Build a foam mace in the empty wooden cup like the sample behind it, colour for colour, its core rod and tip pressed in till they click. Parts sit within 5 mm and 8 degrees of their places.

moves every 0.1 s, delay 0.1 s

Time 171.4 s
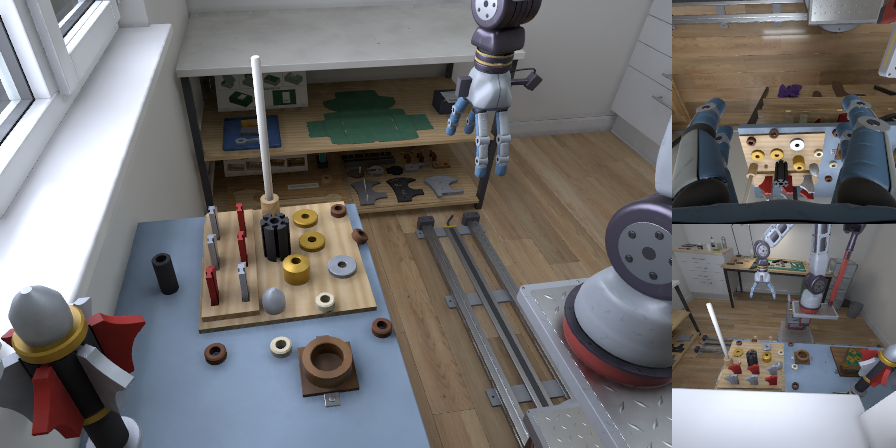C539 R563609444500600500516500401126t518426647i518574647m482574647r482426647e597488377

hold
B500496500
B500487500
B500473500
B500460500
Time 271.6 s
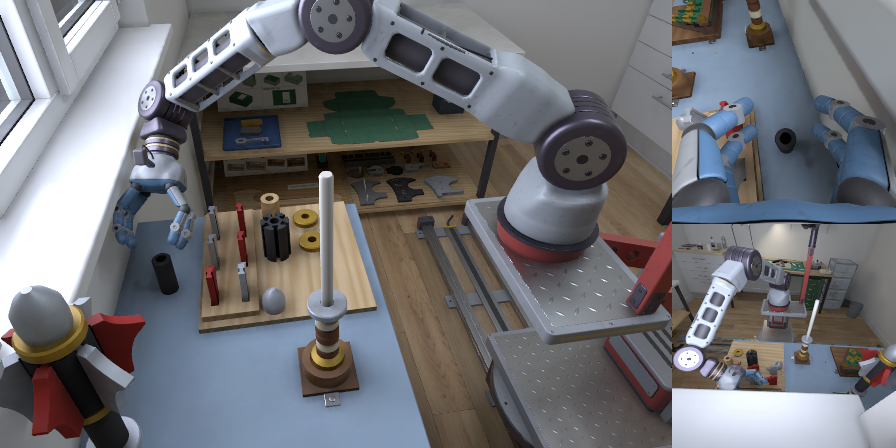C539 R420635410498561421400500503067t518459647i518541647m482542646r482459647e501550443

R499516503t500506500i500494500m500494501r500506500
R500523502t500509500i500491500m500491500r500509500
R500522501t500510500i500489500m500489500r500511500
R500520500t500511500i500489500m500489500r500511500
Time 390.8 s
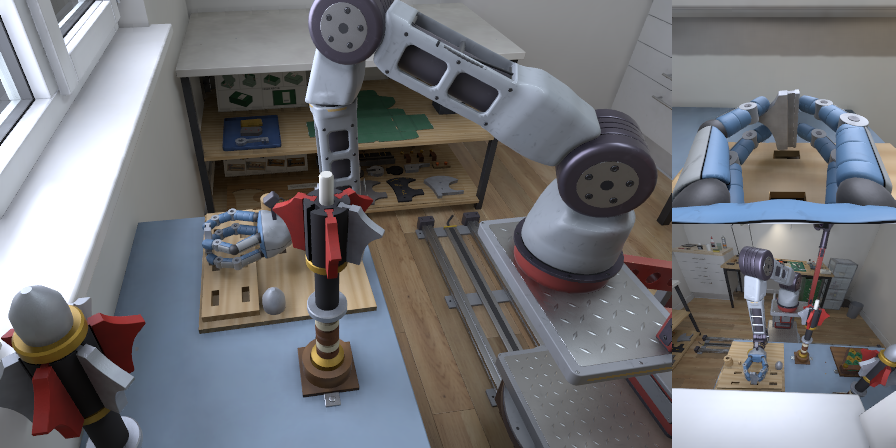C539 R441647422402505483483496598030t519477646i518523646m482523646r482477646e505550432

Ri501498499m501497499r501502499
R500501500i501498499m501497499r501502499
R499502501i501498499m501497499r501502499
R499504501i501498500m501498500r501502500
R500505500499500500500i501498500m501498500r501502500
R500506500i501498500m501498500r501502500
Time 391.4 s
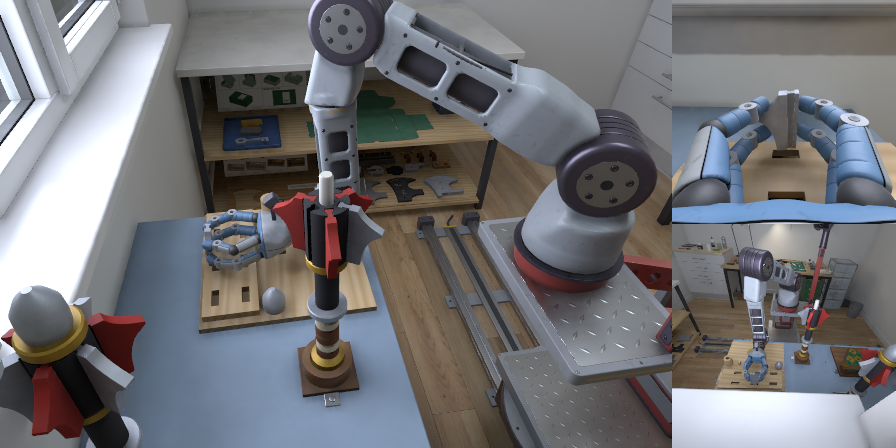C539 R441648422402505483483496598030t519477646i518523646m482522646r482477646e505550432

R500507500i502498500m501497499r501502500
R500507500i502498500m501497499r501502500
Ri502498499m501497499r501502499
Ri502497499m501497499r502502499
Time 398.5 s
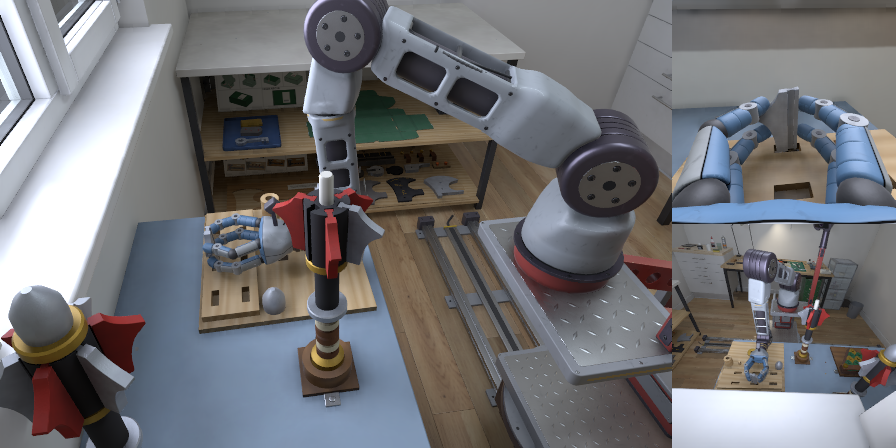C539 R442650422401507491491498600030t519477646i518523646m482522646r482477646e504551428

Ri502498499m501497499r502501500
R500501500i502498499m501497499r502501500
Ri502497499m501497499r502502499
Ri502497499m501497499r502502499
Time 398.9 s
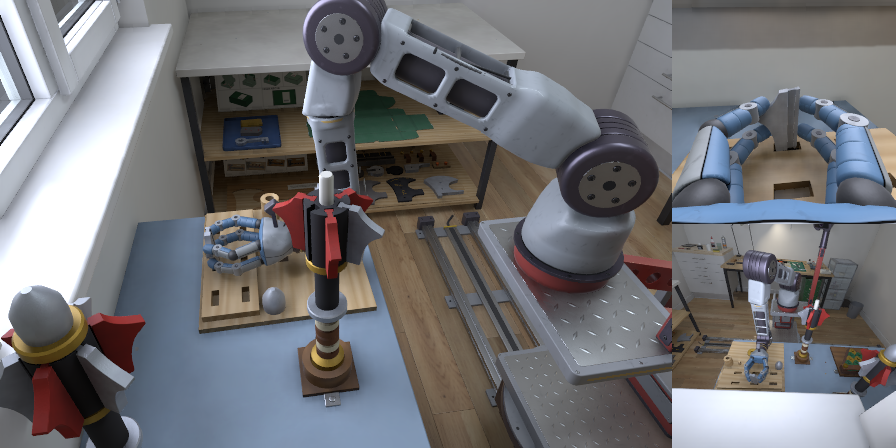C539 R442650422401507491491498600031t519477646i518523646m482522646r482477646e503552428

Ri502497499m501497499r502502499
Ri502497499m501498499r502502500
R500499500i502498499m501498499r502502500
R500497500i502498500m501498500r502502500
R500497500i502498500m501498500r502502500
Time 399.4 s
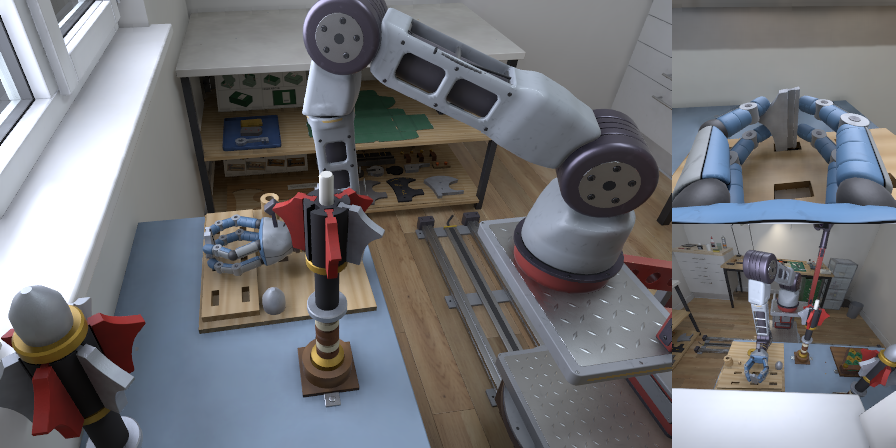C539 R442650422401507491491498600030t519477646i518523646m482523646r482477646e503552428

R499498500i502498500m501497500r502501500
R499500500i502498499m501497499r502501499
R499501500i502498499m501497499r502501499
R500503500i502498500m501497499r502501500
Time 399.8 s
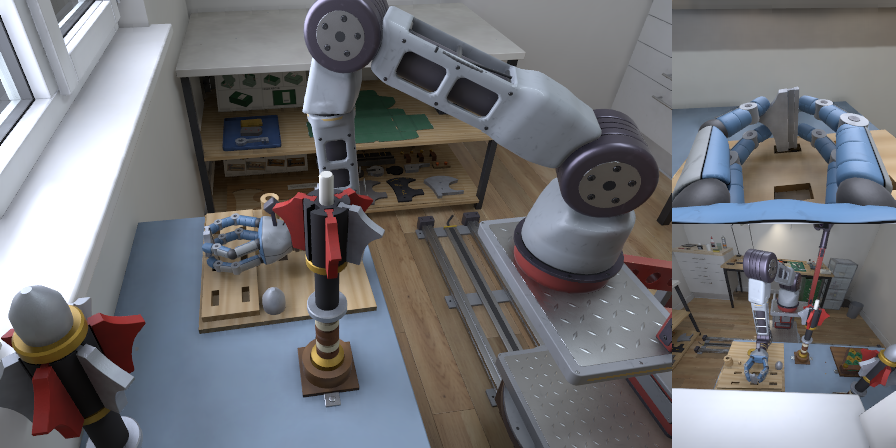C539 R442650422401507491491498600030t519477646i518523646m482523646r482477646e504551427

R500503500i502498500m501497499r502501500
R500503500i502498500m501497499r501501500
Ri502498499m501497499r501501499
Ri502498499m501497499r501501499
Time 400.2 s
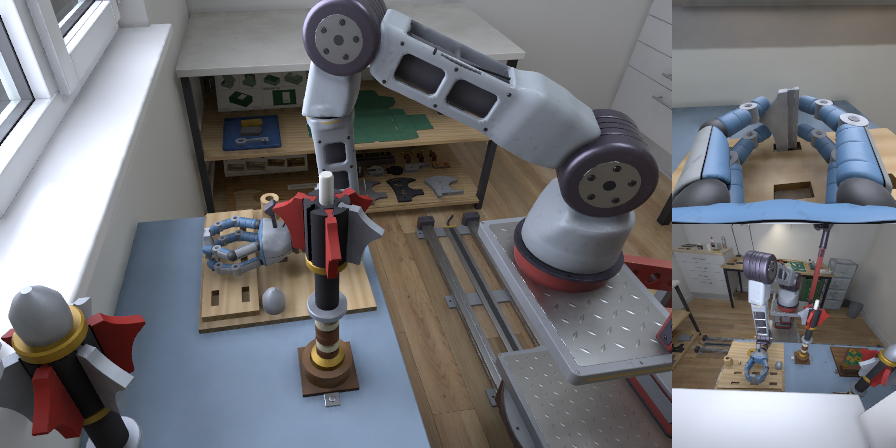C539 R442651422401507491491498600030t519477646i518523646m482523646r482477646e503552428

Ri502498499m501497499r501501500
Ri502498500m501497499r501501500
Ri502498500m501497499r501501500
Ri502498500m501497499r501501500
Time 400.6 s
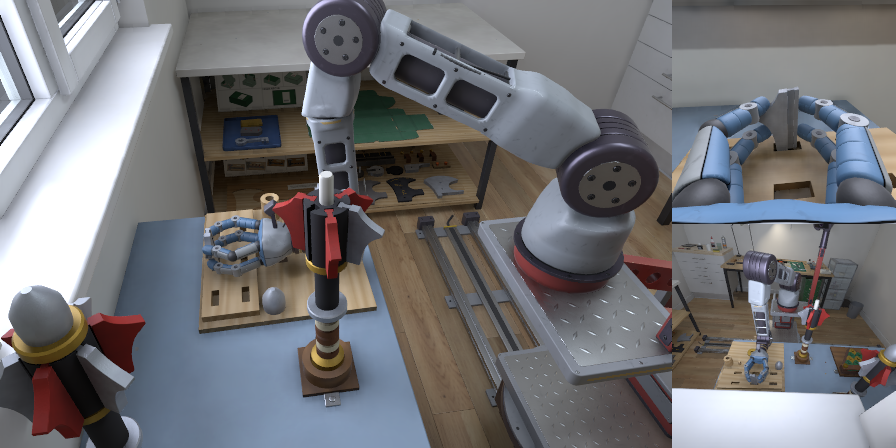C539 R442651422401507491491498600030t519477646i518523646m482522646r482477646e503552428

R500502500i502498500m501497500r501501500
R500503500i502498500m501497500r501501500
R500504500i502498499m501497499r501501500
R500503500i502498499m501497499r501501500
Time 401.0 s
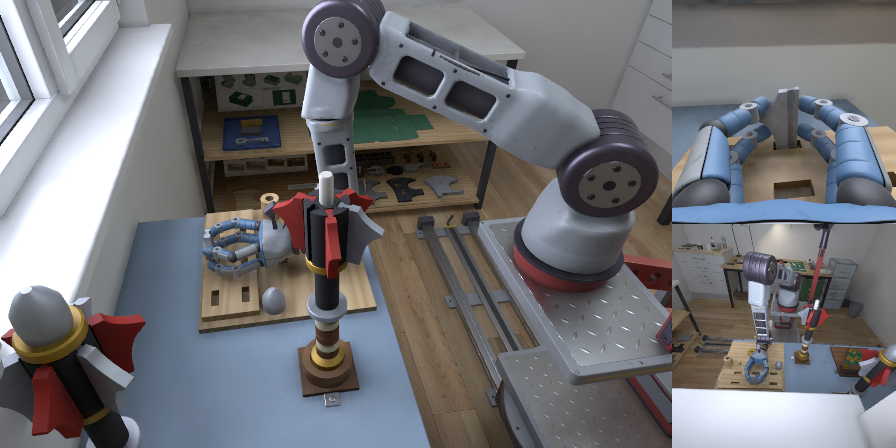C539 R442652422401507491491498600030t519477646i518523646m482522646r482477646e503553428

R500503500i502498499m501497499r501501500
Ri502499500m501498499r501501500
Ri502499500m501498499r501501500
Ri502499500m501498499r501501500
Ri502498499m501497499r501501499
Rt500502500i501499500m501499500r501501500
Rt500499500i500500501m500500501r500499500
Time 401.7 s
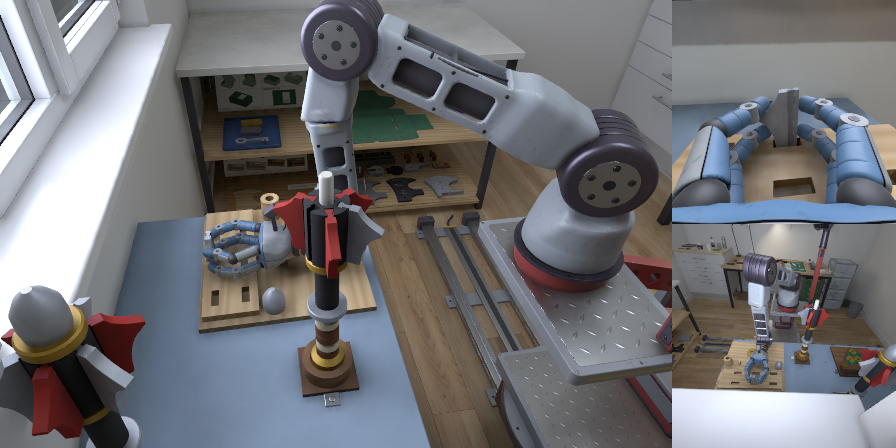C539 R442653422401507491491498600030t518477646i518523646m482523646r482477646e502554428

R500501500i500501500m500501500
Rt500499500i500501500r500499500
R500500500t500499500i500502500m500501500r500498500
Rt500499500i500502500m500502500
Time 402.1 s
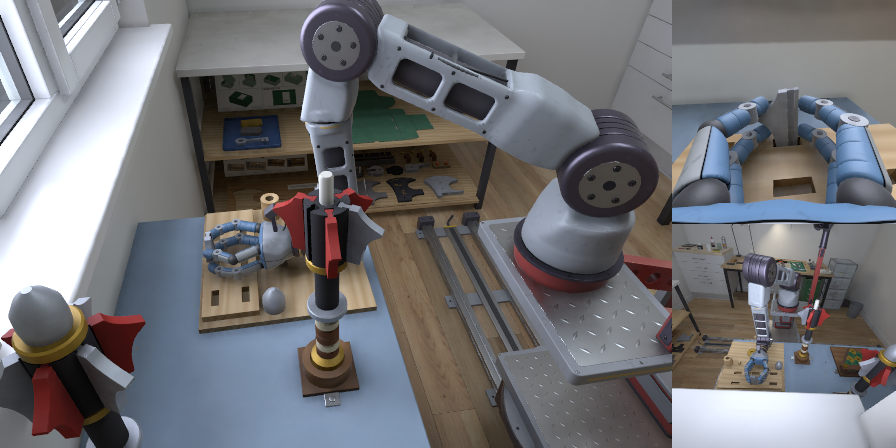C539 R442653422401507491491498600032t519476647i518524646m482524646r482476646e502554428

R501499500t500495500i500505500m500505500r500495500
R502499500t500492500i500508500m500509500r500492500
R505498500t500489500i500511500m500511500r500489500
R510498501t500489500i500512500m500512500r500488500
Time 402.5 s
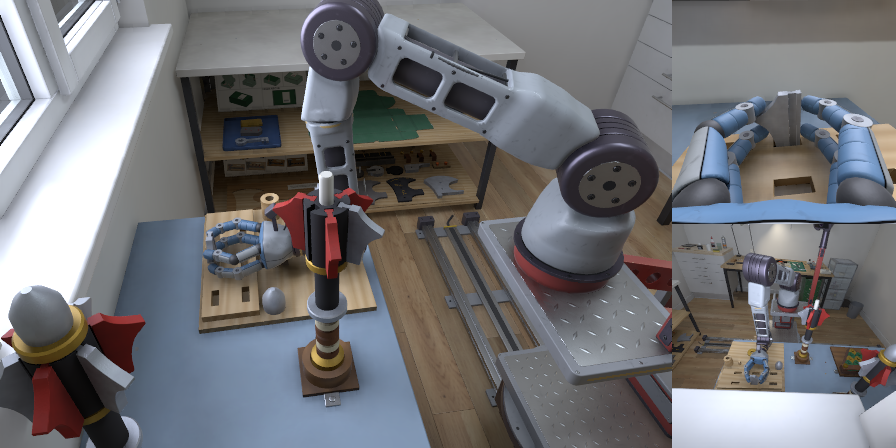C539 R442653422401507491491498600042t519471647i518529646m482529646r482472646e502554428

R516496502500499499500t500490500i500511500m500511500r500489500
R521494502501498497500
R520489503501495491500
R512483502502489482500
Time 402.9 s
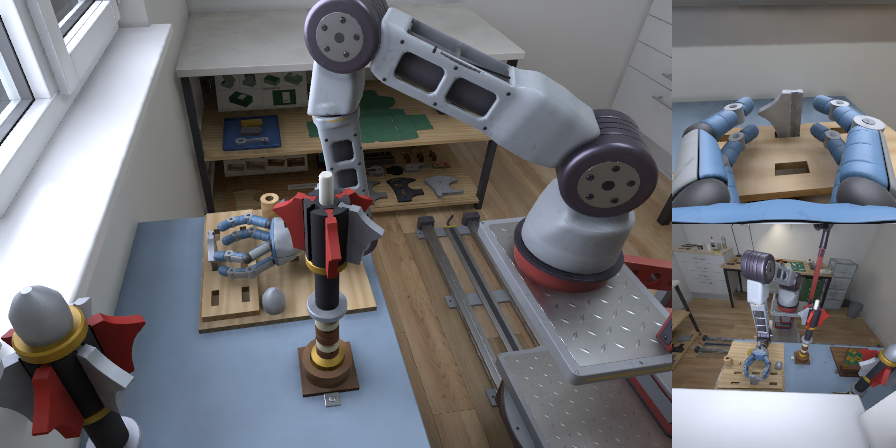C539 R448651423401509490490498599067t519458647i518541646m482541646r482459646e504551430

R506478503504485475500
R505476502506482472500
R504477503508483473500
R503479504509485476500
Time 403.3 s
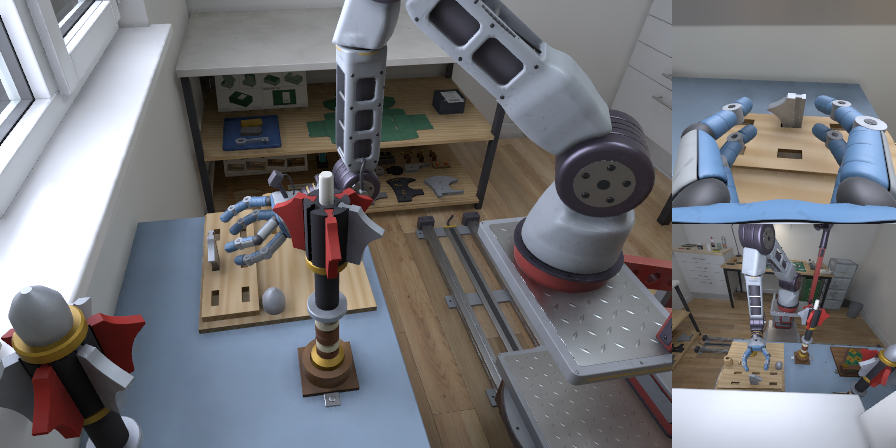C539 R452644423412540473470499596069t519457647i518542646m482543646r482458646e522526434

R502481504509487478500
R501484503509489480500
R499487502509492483500
R499489501509494485500
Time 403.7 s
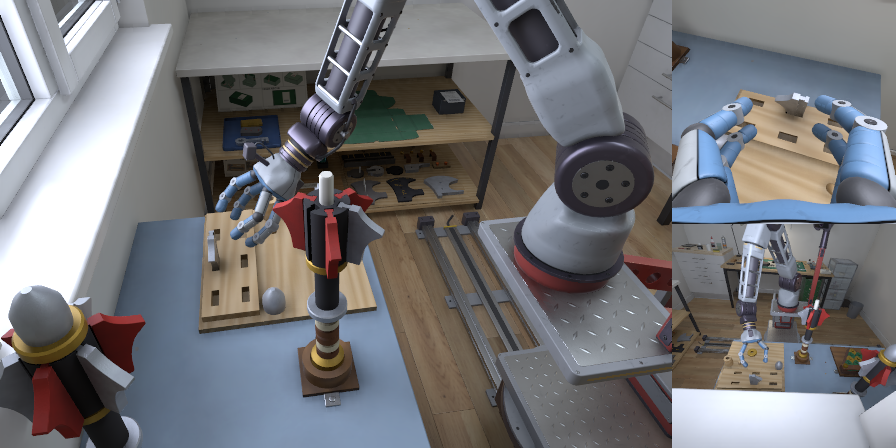C539 R454637424436568465453500588069t519457647i518542646m482543646r482457646e536511429

R499489500508495485500
R499491499508497485500
R498493498509501485500
R497493497509503485500
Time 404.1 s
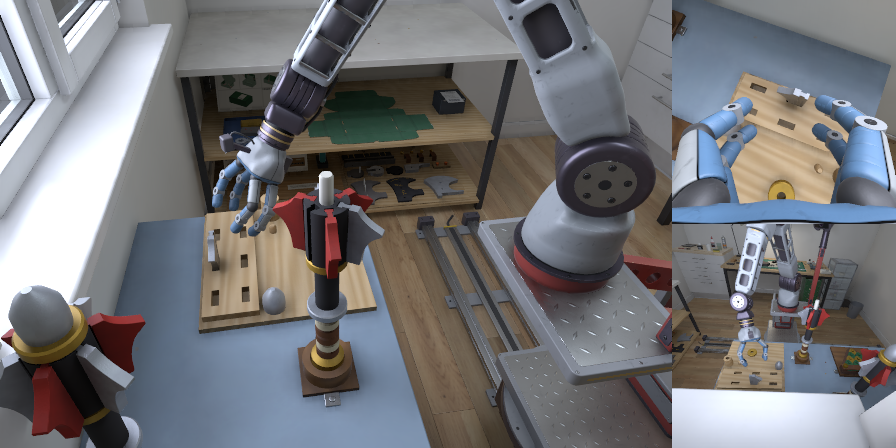C539 R454632425454584471447500585069t519457647i518543646m482543646r482458646e540507424

R496494497509505484500
R495497498508509483500
R494499497508513483500
R493500496508517483500
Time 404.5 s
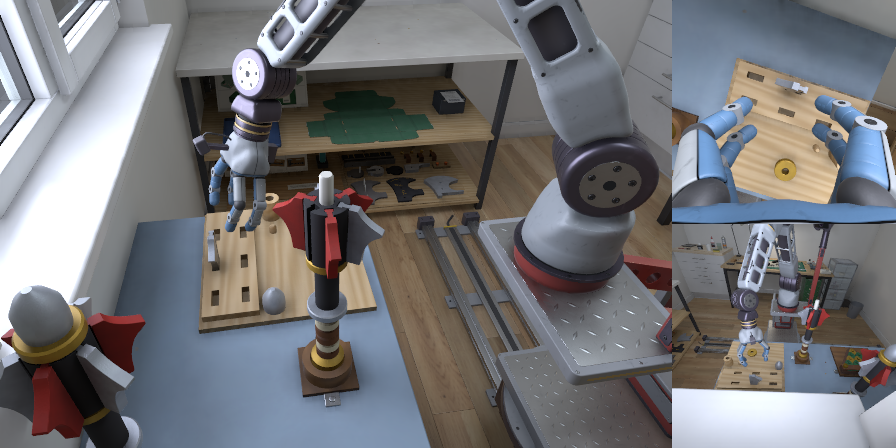C539 R453630424473595485453501588069t519457647i518543646m482543646r482458646e538507418

R493501495507523484500
R492502494505528485500
R493503494502532488500
R494503494500534492500
